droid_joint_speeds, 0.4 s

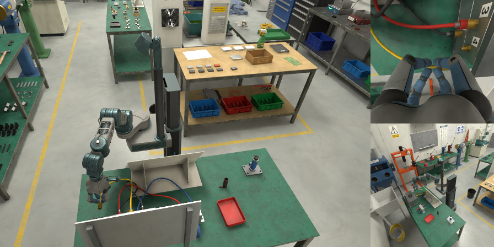R joints -48 -30 40 60 11 75 25, 310 607 158, 6 6 -100, 74 66 9, 14, tips 0 -15 156, 17 0 157, 0 17 157, -15 0 156. Torso joints 567. Base. Camera 84 1363 1271, -19 -73 -66, -97 22 4

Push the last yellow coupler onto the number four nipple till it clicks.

[-0.19, 0.16, 0.10, -0.21, 0.31, 0.09, -0.36, 1.00, 0.000, 0.000, 0.000, 0.000, 0.000, 0.000, 0.000, 0.000, 0.000, 0.000, 0.000, 0.000, 0.000, 0.000, 0.000, 0.000]
